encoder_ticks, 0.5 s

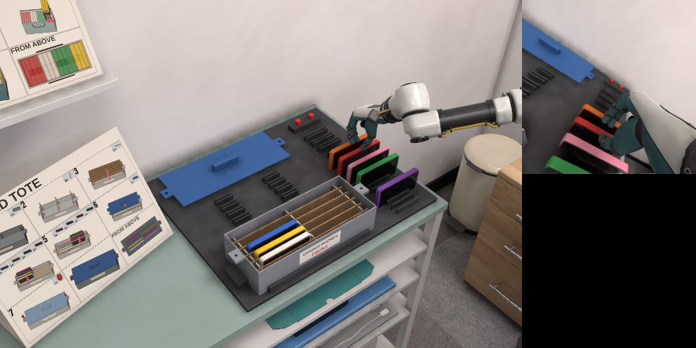R joints -12 59 83 23 -50 73, 382 -662 110, 12 0 -99, 51 -86 6, 18, tips 15 30 125, 24 63 125, 7 63 126, -10 40 66, -22 39 59. Torso joints 435. Base. Camera 720 555 1106, -5 -74 -67, -100 7 -1
1916,2723,2987,2308,1482,2880,18,15,30,125,24,63,125,7,63,126,-10,40,66,-22,39,59,435,0,0,2048

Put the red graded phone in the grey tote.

1889,2737,2980,2313,1508,2896,18,15,31,124,24,63,125,7,63,126,-10,41,66,-21,39,58,435,0,0,2048
